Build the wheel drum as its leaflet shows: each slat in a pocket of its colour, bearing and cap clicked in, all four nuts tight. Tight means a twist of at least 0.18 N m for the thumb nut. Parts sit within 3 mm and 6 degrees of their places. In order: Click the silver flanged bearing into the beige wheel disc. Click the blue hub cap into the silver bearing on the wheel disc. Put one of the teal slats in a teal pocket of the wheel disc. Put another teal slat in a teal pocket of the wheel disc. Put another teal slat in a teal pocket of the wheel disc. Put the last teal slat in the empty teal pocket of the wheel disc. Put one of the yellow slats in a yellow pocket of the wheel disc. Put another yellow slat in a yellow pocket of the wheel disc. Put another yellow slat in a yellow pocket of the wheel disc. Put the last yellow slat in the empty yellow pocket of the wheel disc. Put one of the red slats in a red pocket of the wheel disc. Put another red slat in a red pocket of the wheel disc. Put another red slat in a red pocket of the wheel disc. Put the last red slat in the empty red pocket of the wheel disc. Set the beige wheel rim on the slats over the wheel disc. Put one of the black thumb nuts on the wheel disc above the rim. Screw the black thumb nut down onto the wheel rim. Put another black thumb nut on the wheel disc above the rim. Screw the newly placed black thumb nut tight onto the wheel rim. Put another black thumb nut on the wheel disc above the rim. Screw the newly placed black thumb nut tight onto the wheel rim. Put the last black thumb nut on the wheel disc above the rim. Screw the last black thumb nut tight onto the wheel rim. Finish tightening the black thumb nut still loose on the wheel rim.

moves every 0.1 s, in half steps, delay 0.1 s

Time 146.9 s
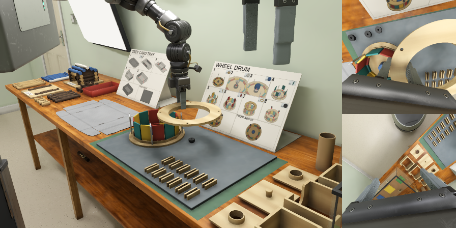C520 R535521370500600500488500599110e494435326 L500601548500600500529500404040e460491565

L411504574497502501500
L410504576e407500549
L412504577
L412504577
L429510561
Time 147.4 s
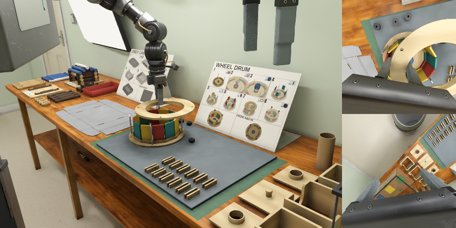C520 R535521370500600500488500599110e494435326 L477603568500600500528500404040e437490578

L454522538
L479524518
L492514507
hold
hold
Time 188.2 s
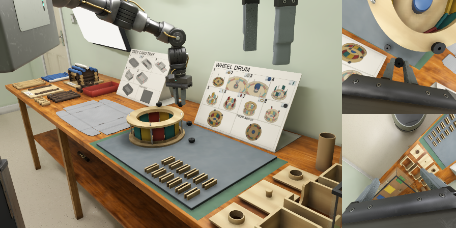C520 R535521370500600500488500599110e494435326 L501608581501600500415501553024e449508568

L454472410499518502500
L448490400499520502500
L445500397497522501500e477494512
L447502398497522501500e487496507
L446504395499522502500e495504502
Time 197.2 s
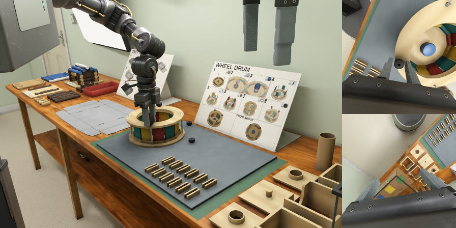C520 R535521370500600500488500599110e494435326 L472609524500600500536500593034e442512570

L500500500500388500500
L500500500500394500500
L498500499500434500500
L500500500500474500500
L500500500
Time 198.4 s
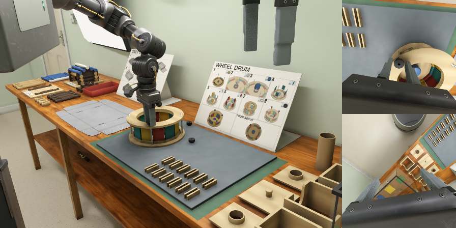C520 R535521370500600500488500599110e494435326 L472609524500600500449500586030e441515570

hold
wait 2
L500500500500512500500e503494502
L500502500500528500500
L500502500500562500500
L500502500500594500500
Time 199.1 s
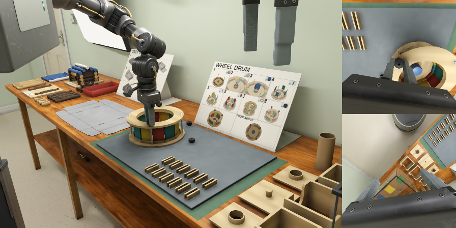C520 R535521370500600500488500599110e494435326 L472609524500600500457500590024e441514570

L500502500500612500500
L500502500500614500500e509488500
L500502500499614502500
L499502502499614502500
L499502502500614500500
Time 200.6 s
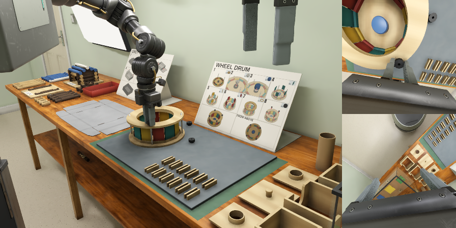C520 R535521370500600500488500599110e494435326 L472609524500600500553500415024e446507570

L503502502500614500500
L503502502500614500500e513488498
L504502500500614500500
L504502500498614499500
L503502499498612499500
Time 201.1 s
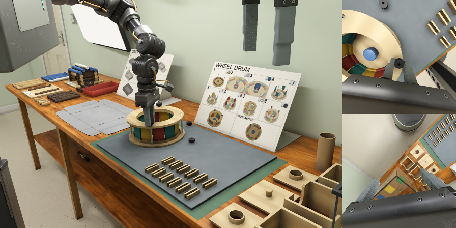C520 R535521370500600500488500599110e494435326 L472609524499600500453500412024e449505569

L503502499498614499500e510488499
L503502499498616499500
L503502499500614500500
L503500499500614500500
L501500498500614500500
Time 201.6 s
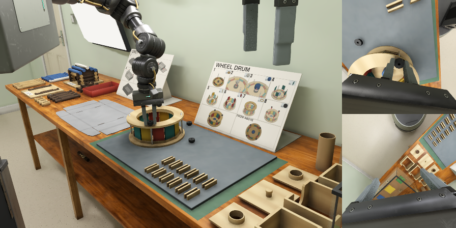C520 R535521370500600500488500599110e494435326 L472609524500600500400500495024e451502569

L501500498500606500510e511488497
L501500498500568500500
L501500498500526500500
hold
L500500500500496500500
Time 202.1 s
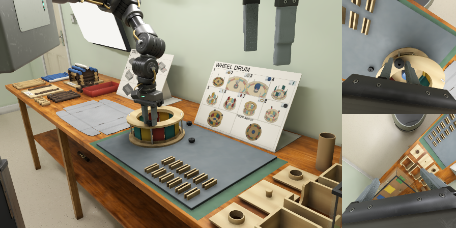C520 R535521370500600500488500599110e494435326 L472609524500600500421500562034e453501568

L499500502500484500500
L499498502500466500500
L500498500500434500500
L500500500500408500500
L500500500500394500500
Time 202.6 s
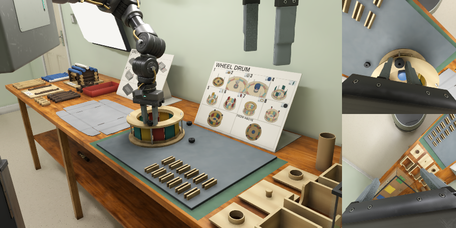C520 R535521370500600500488500599110e494435326 L473609524500600500408500540034e452501568

L500500500500392500500e494504503
L498500499500392500500
L500500500500392500500
L500500500500392500500
L500500500500394500500
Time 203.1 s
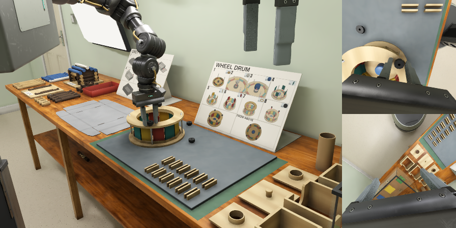C520 R535521370500600500488500599110e494435326 L472609524500600500416500446034e450504569

L499500502500394500500
L500500500500392500500e496506500
L500500500500392500500
L498500499502392501500
L498500499502394501500
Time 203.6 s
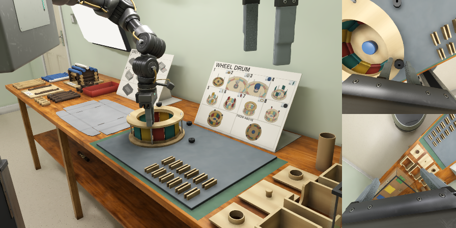C520 R535521370500600500488500599110e494435326 L473609524500600499498499400034e447506570

L501500498500392500500
L500500500501390498500e495504502
L499500502500392500500
L500498500500392500500
L500500500500392500500
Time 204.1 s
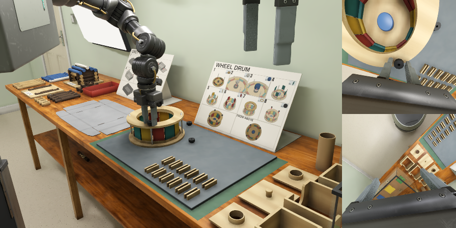C520 R535521370500600500488500599110e494435326 L472609524500600500582500443034e445508570

L500500500500392500500
L500500500500392500500
L498500499500392500500e501502498
L500500500500392500500
L500500500500392500500
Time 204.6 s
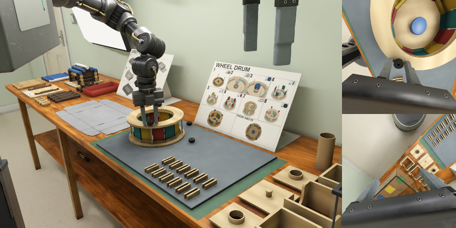C520 R535521370500600500488500599110e494435326 L472609524500600500593500536034e443510570

L500500500500392500500
L500500500500392500500
L500498500500392500500
L498500499499392502500
L500500500500392500500e498504499
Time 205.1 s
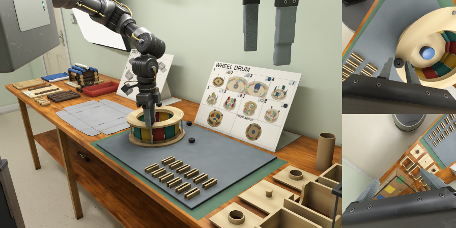C520 R535521370500600500488500599110e494435326 L472609524500600500522500598034e442513570

L500500500500392500500
L501500498500400500500
L498500499500436500500
L500498500500474500500
hold
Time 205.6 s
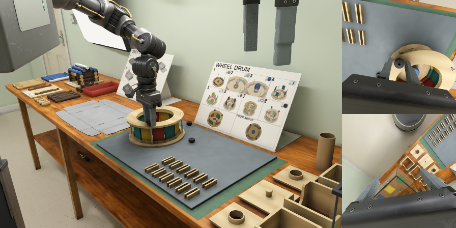C520 R535521370500600500488500599110e494435326 L472609524500600500440500580034e441514570

L500500500
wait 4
L500502500
hold
hold
hold
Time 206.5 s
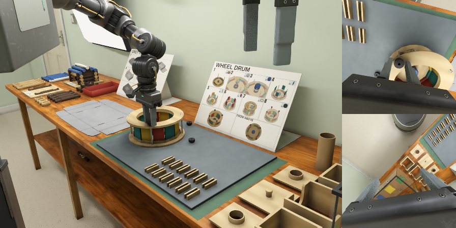C520 R535521370500600500488500599110e494435326 L472609524500600500439500579034e441514570

L498498499500500500466
hold
L500500500
hold
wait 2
L500502500500506500500
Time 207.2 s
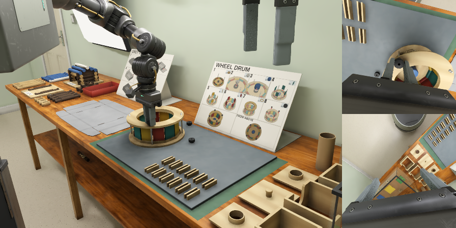C520 R535521370500600500488500599110e494435326 L472609524500600500439500579025e441514570

L500504500500518500500
L500504500500544500500
L500504500500578500500
L499504502500602500500e507492499
L499504502500610500500
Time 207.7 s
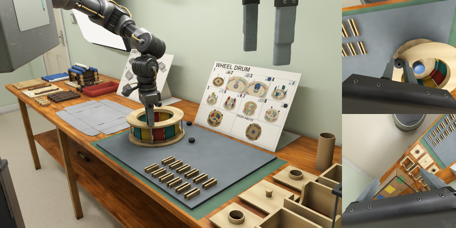C520 R535521370500600500488500599110e494435326 L472609524500600500475500597025e441514570

L499504502500610500500
L499504502500610500500
L499504502500610500500e509490500
L501504503500612500500
L501504503500610500500
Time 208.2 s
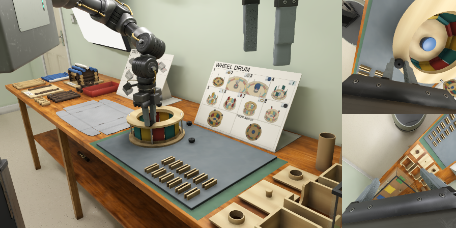C520 R535521370500600500488500599110e494435326 L472609524500600500567500574025e443512570

L501504503500612500500
L501504503499612502500
L501504503499612502500e510490499
L501504503500612500500
L501504503500610500500
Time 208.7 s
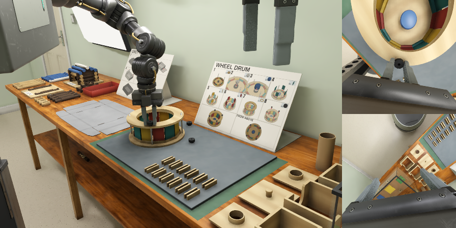C520 R535521370500600500488500599110e494435326 L472609524500600500599500483025e444510570

L501504503500610500500
L501504503500612500500e511490497
L501504503500612500500
L501504503500610500500
L502504501500610500500
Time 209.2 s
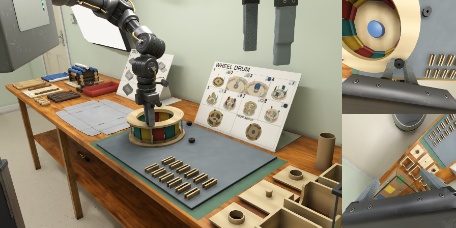C520 R535521370500600500488500599110e494435326 L472609524500600500539500408025e446507570

L502504501500610500500e511492497
L502504501500612500500
L502504501500612500500
L502504501500612500500
L502504501500610500500e511490497
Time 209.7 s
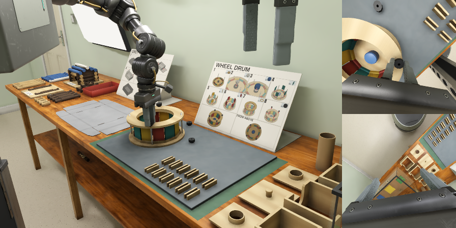C520 R535521370500600500488500599110e494435326 L472609524500600500444500417025e448505569

L502502501500610500500
L502502501500610500500
L502502501500610500500
L502502501500610500500e512490495
L502502501500596500500
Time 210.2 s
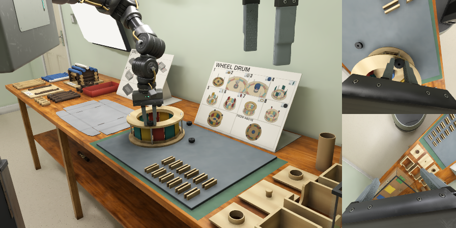C520 R535521370500600500488500599110e494435326 L472609524500600500400500502025e451503569

L500502500500566500500
L500502500500546500500
L500502500499538502500
L500502500499536502500
L501504498500536500510e530474487
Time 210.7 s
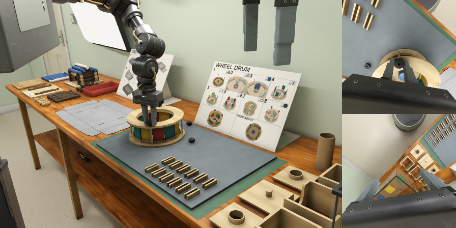C520 R535521370500600500488500599110e494435326 L472609524500600500415500553025e452501568

L500502500500528500500e543460480
hold
hold
L500500500500500500500
L499498502500492500500
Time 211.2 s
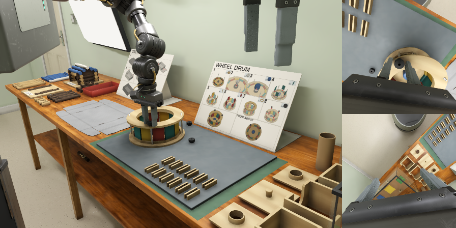C520 R535521370500600500488500599110e494435326 L472610524500600500425500566035e458496566

L499498502500476500500e487510507
L500498500500446500500
L500500500500416500500
L500500500500398500500
L500500500500394500500
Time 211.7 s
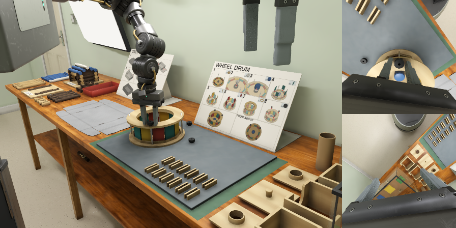C520 R535521370500600500488500599110e494435326 L472609524500600500403500525035e455498567

L500500500500392500500
L500500500500392500500
L500500500500392500500
L500500500500392500500e495506502
L500500500502392501500
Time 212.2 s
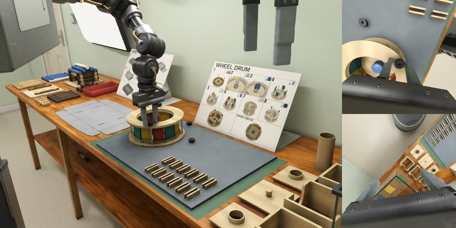C520 R535521370500600500488500599110e494435326 L472609524500600500425500434035e451501568

L500498500502392501500
L500500500500392500500
L498500499501392498500
L500500500500394500500
L498500499500392500500e496506500
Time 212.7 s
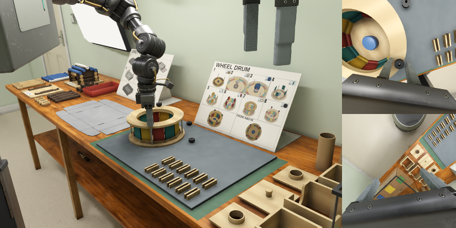C520 R535521370500600500488500599110e494435326 L472609524500600500514500401035e449504569

L500500500500392500500
L501500498500392500500
L500500500500392500500
L500500500500392500500
L497500501500392500500e496506500
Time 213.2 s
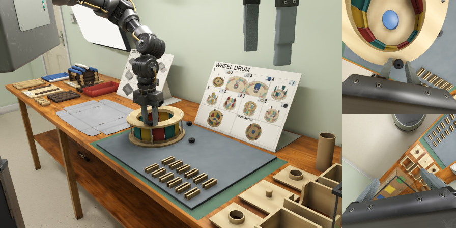C520 R535521370500600500488500599110e494435326 L472609524500600500590500456035e447506570

L500500500502392501500
L500500500500392500500
L500500500500392500500
L500500500500392500500
L500500500500392500500e498504499
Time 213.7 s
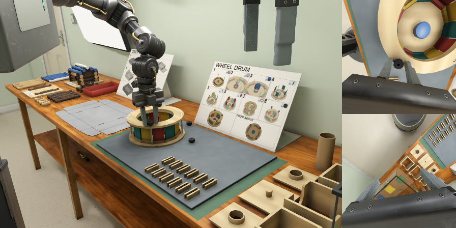C520 R535521370500600500488500599110e494435326 L472609524500600500586500551035e445509570

L500500500500392500500
L500498500500392500500
L498500499500392500500
L498500499500392500500
L500500500500392500500e497504501
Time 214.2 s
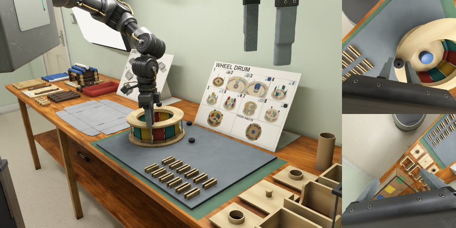C520 R535521370500600500488500599110e494435326 L472609524500600500505500600035e443511570

L500500500500392500500
L500500500500418500500
L500500500500462500500
hold
hold
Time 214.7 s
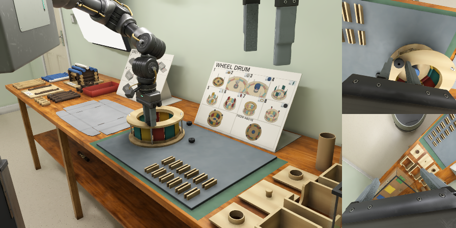C520 R535521370500600500488500599110e494435326 L472609524500600500442500582035e442512570

L498500499500502500465
hold
hold
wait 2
L500500500500506500500
L500502500500518500500
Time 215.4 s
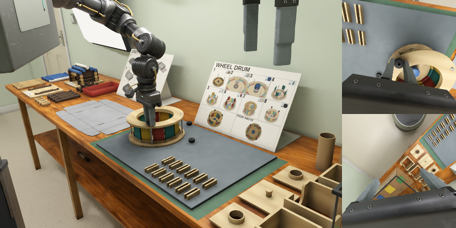C520 R535521370500600500488500599110e494435326 L472609524500600500443500582024e442512570

L500504500500548500500
L500504500500584500500
L500504500500606500500e509490500
L499504502500614500500
L499504502500616500500
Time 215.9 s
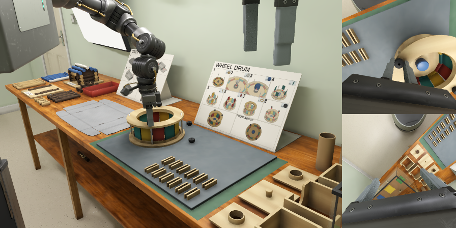C520 R535521370500600500488500599110e494435326 L472609524500600500493500600024e443511570

L499504502500614500500
L499504502500614500500
L499504502499616502500e510488499
L501502503499616502500
L501502503500614500500
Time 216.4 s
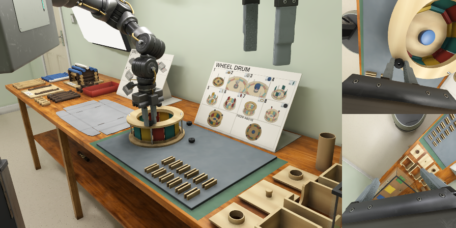C520 R535521370500600500488500599110e494435326 L472609524501600500583500556024e445509570

L501502503500614500500
L501502503500616500500e513488498
L501502503500616500500
L501502503500616500500
L503502504500614500500
